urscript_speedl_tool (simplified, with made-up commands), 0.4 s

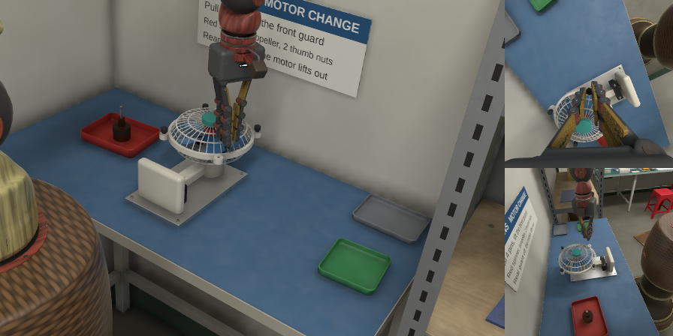R 10 597 1046, -1 100 -1, -86 -1 -51, 11. Base. Camera 1565, 5 54 84, 100 -9 0

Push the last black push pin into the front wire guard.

speedl(in_tool([-0.024, 0.021, 0.024, 0.00, -0.01, -0.09]), a=5)
rq_move(255)
set_base([0.000, 0.000, 0.000])
